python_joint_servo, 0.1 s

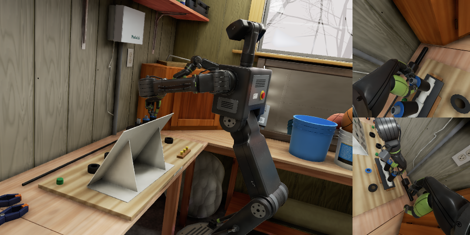R joints 85 45 -72 98 92 -68 -6, 516 -126 331, 0 1 -100, 55 84 1, 35, tips 15 22 124, 24 72 126, 6 72 126, -10 40 66, -22 39 60. L joints 76 32 -87 101 44 -69 65, 536 66 183, 0 0 -100, -98 20 0, 17, tips 15 -31 125, 24 -63 125, 6 -63 125, -10 -41 66, -21 -39 59. Torso joints 456. Base. Camera -572 1315 584, 58 -78 -24, -78 -62 12
right.servo_j([1.492, 0.792, -1.258, 1.702, 1.607, -1.182, -0.098])
right.gripper.move(0.035)
right.move_thumb(0.015, 0.022, 0.124)
right.move_index(0.024, 0.072, 0.126)
right.move_middle(0.006, 0.072, 0.126)
right.move_ring(-0.010, 0.040, 0.066)
right.move_little(-0.022, 0.039, 0.060)
left.servo_j([1.320, 0.554, -1.521, 1.764, 0.767, -1.207, 1.129])
left.gripper.move(0.017)
left.move_thumb(0.015, -0.031, 0.125)
left.move_index(0.024, -0.063, 0.125)
left.move_middle(0.006, -0.063, 0.125)
left.move_ring(-0.010, -0.041, 0.066)
left.move_little(-0.021, -0.039, 0.059)
torso.move(0.456)
base.move(0.000, 0.000, 0.000)

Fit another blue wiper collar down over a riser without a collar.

right.servo_j([1.492, 0.793, -1.258, 1.704, 1.607, -1.182, -0.096])
right.gripper.move(0.034)
right.move_little(-0.021, 0.039, 0.059)
left.servo_j([1.357, 0.589, -1.493, 1.823, 0.824, -1.235, 1.089])
left.gripper.move(0.054)
left.move_thumb(0.015, -0.010, 0.124)
left.move_index(0.025, -0.084, 0.125)
left.move_middle(0.007, -0.085, 0.125)
